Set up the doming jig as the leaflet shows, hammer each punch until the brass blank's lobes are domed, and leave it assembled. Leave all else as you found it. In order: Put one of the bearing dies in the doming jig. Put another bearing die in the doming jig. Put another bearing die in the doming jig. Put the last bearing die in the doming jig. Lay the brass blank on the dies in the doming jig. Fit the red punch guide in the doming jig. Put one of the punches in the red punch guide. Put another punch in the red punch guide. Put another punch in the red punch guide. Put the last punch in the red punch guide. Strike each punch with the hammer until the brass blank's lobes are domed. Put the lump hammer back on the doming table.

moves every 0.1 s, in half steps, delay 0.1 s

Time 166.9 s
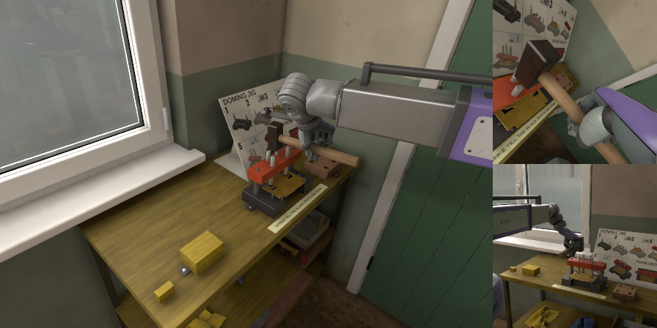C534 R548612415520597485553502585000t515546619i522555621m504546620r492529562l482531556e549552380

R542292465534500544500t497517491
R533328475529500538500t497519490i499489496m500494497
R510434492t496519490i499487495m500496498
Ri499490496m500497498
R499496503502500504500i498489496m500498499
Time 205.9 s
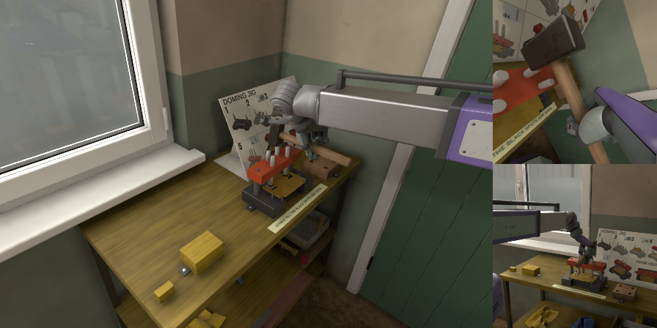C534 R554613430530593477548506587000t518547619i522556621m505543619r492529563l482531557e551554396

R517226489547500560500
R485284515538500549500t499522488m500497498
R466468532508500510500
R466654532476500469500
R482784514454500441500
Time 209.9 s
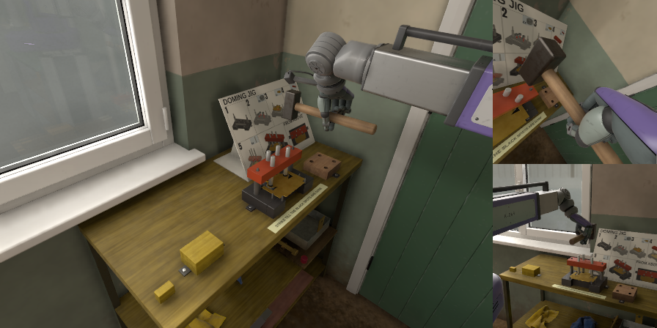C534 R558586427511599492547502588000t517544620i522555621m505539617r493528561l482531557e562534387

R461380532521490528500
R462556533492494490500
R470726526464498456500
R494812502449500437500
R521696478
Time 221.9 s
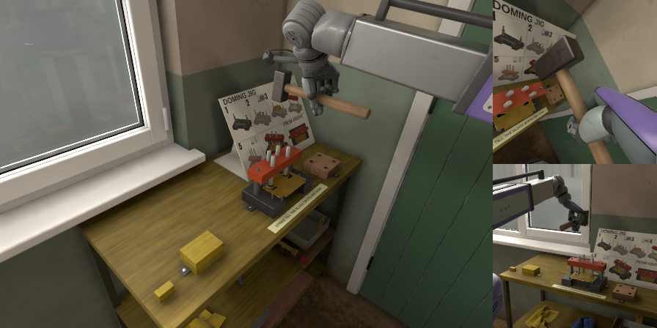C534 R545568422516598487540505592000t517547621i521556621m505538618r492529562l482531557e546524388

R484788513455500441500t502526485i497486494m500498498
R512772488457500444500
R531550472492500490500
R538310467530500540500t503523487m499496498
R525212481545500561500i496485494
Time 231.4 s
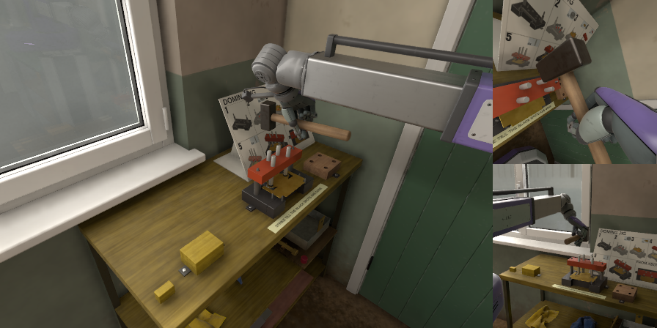C534 R542611424546582464542515589000t517547621i522555621m505537617r492529562l482531557e529565401

R537292469534500544500
R522208484547500560500m499495497
R489244511543500556500m500498499
R467426529514500518500
R463632535480500474500
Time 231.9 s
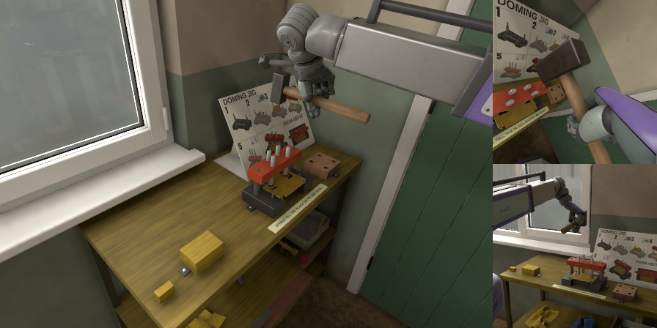C534 R544566422516598487539506592000t517547621i522555621m505537617r492529562l482531557e546522388

R480778519457500444500m499496497
R508800492452500438500
R528602473483500479500
R535350466525500533500
R529218477545500559500t504524486
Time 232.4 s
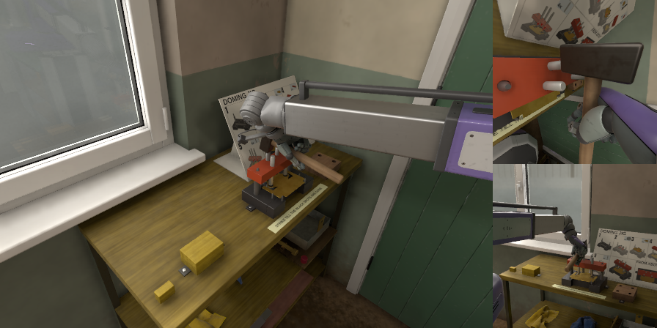C534 R544609422545582465542515589000t517548621i522555621m505538618r492529562l482531557e537551395

R500218504547500560500t503527484m500499499
R472366527523500529500
R463570535490500487500
R473742524463500453500m500497498
R498822501449500435500
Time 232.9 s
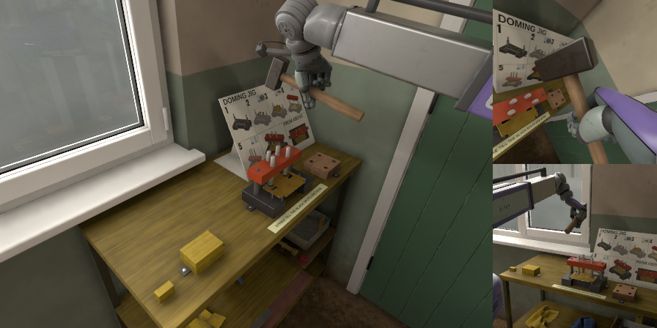C534 R541584425528593478540510591000t517547621i522555621m505538617r492529562l482531557e536543397

R523670477472500464500
R534412468514500518500
R538278467537500547500t505524486
R527348478526500535500t504526485
R506452493m500499500
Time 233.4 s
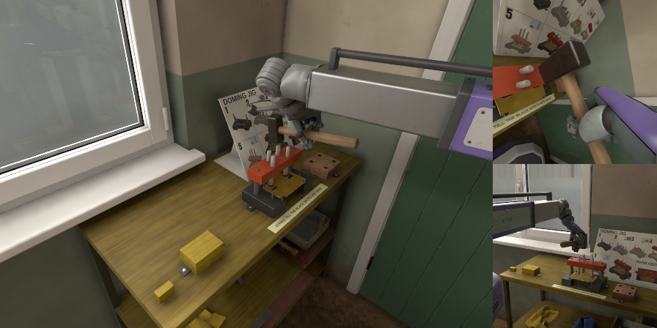C534 R547589419532591475540511591000t517547621i522555621m505537617r492529562l482531557e544538389

hold
hold
R507490501506496504500
R515492505510492509500
R529524507514486513500
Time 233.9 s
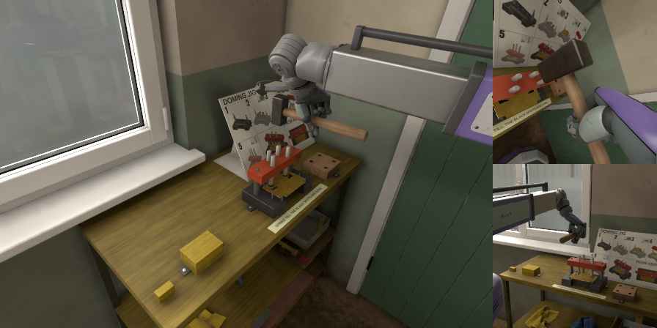C534 R547588419530593478538510592000t517547621i522555621m505537618r492529562l482531557e546538388

R540560512521480519500
R547578513525478522500
R547580513525476522500
R546580511525476522500
R547580513525476522500
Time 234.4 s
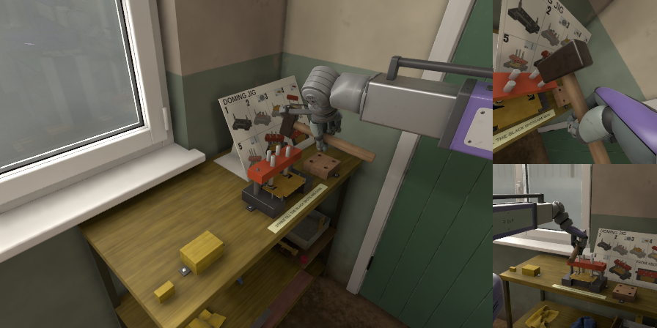C534 R556603423520598496522499598000t517547621i522555621m505537618r492529562l482531557e563552381

R547582513525476524500
R547580513525478524500
R547580513525478522500
R543574510522478521500
R533556506518482516500
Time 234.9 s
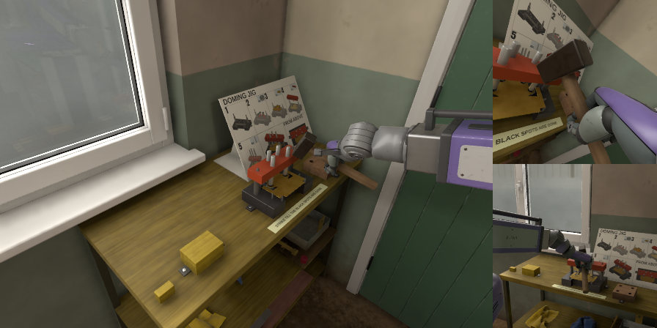C534 R568628428499598521502479598000t517547621i522555621m505537618r492529562l482531557e591578373

R520534502512488512500
R512516502t503527484m500499499
R504504500
hold
hold
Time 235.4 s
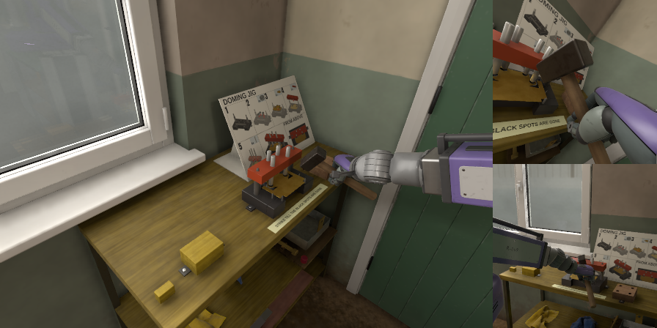C534 R571635429491596527496472596000t517547621i522555621m505537617r492529562l482531557e596584372

hold
hold
R502496499500500504500
hold
R501496497
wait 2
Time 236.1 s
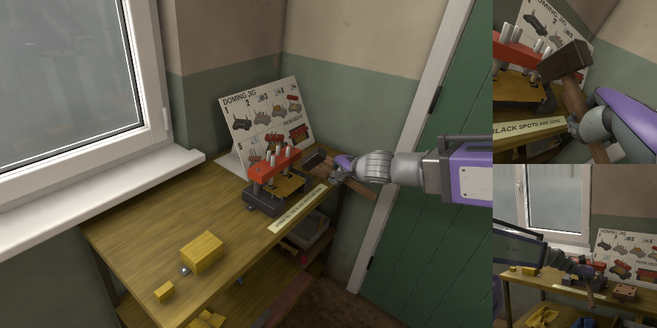C534 R571635429490596527496472596000t517547621i522555621m505537617r492529562l482531557e597584372

R500496500
R497496497
R480496483497494499500m499500500
R458494463497486497500
R435494445497478493500
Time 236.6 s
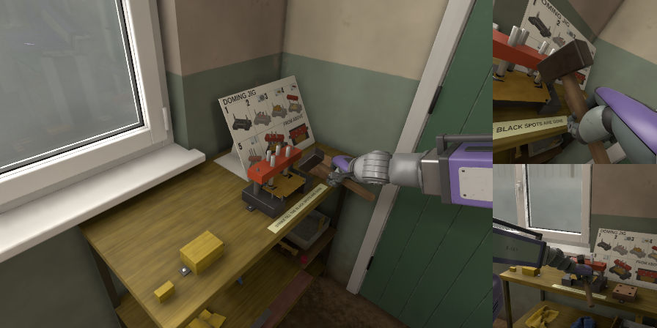C534 R567635426491596526491473596000t517547621i522555621m504537618r492529562l482531557e594584370

R422494433496472491500
R415494427496464491500
R414492425496456491500
R412492426495450489500
R415494427495446489500
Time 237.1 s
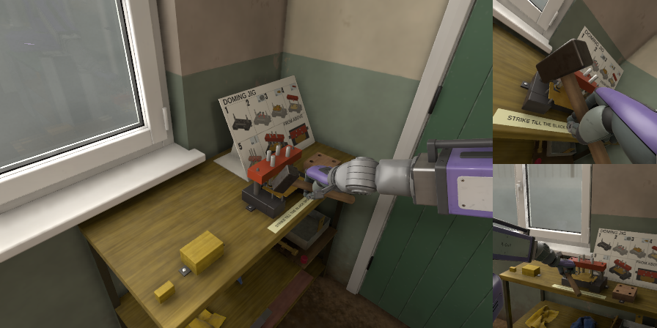C534 R545634407494598521457479588000t517547621i522555621m504537618r492529562l482531557e582581360

R415494427498442490500
R418492430500440489500m500501501
R423492435500438489500i498484494
R429494439501438491500
R437494444503438492500t503527483
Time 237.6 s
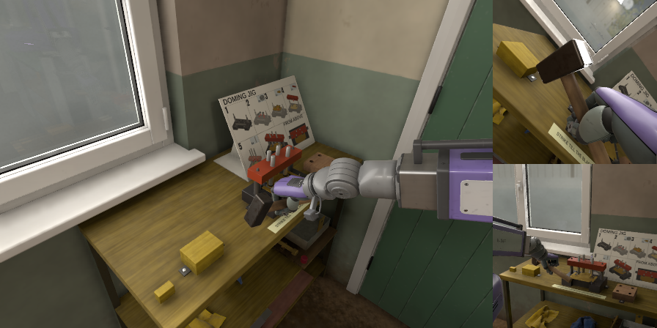C534 R524634389497598520416487553000t517547621i523555621m505538618r492529562l482531557e571579356

R441494449504438494500
R445494452504438494500
R446494453504438494500
R452494457505438496500
R458494461506438498500
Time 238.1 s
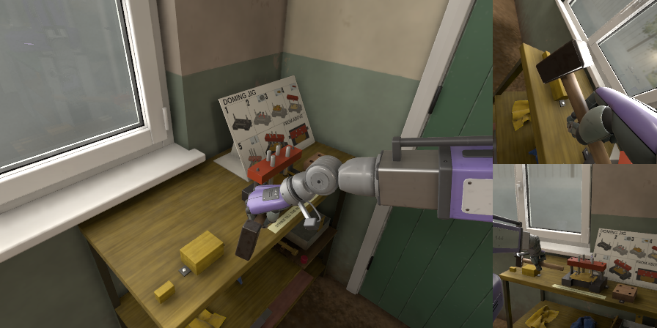C534 R509633377493597524400493499000t517547620i523555621m505538618r492529562l482531557e562578357

R461494464506438498500
R462494466506438498500t502527484
R465494469506438500500
R471494473506438500500
R475494476506438500500
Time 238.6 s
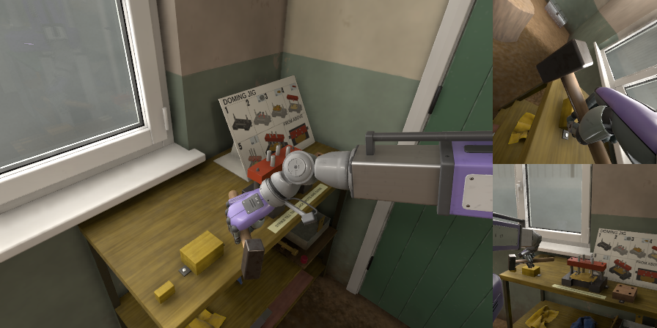C534 R499633368482595526413497450000t517547620i523555621m505538618r492529562l482531557e553578360

R475494478506438500500
R477496481507438501500
R480496484505438502500
R485496485505438502500
R486496488506438504500
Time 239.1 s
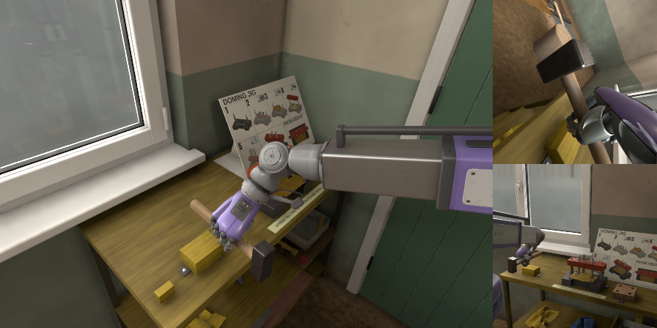C534 R492633363467592521453503412000t517547620i523555621m505538618r492529562l482531557e542578366

R488496492504440505500
R491494493504438505500
R493494494504438505500
R494496496504438505500
R496496500502440504500
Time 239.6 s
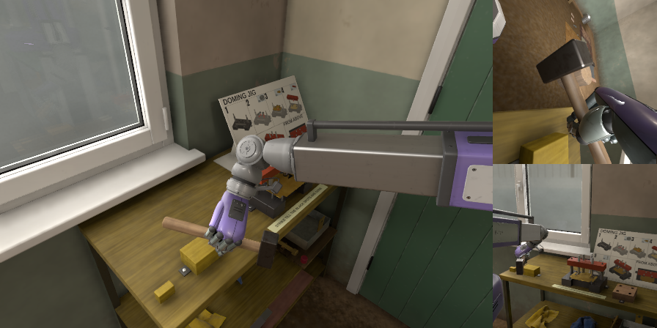C534 R488632359453588502512509401000t517547620i523555621m505538618r492529562l482531557e527578373

R496496502502440504500
R499498503502444504500
R499498503502452504500
R502496504503470501500
R501496502502486499500
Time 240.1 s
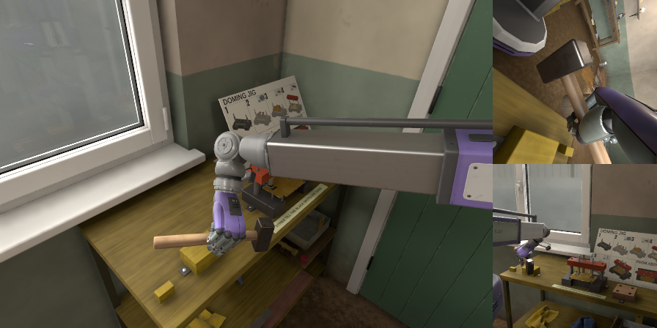C534 R487633359451585482553513416000t517547620i523555621m505538618r492529562l482531557e517579377

R503494501501494497500
R503496501500498496500
R503496501501500493500
hold
hold
